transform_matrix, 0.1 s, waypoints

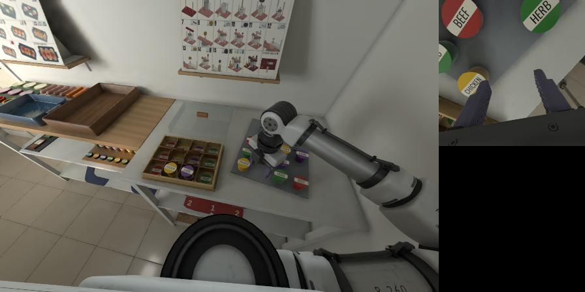R 538 -120 89, 0 0 -100, -79 -61 0, 58. Base. Camera 248 5 535, 65 4 -76, 6 -100 0
matrix: 0.609 -0.793 0.001 0.538 -0.793 -0.609 -0.003 -0.120 0.003 0.001 -1.000 0.089; gripper: 0.058
base: 0.000 0.000 0.000

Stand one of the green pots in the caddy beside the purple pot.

matrix: 0.614 -0.789 -0.003 0.538 -0.789 -0.614 0.000 -0.200 -0.001 0.002 -1.000 0.089
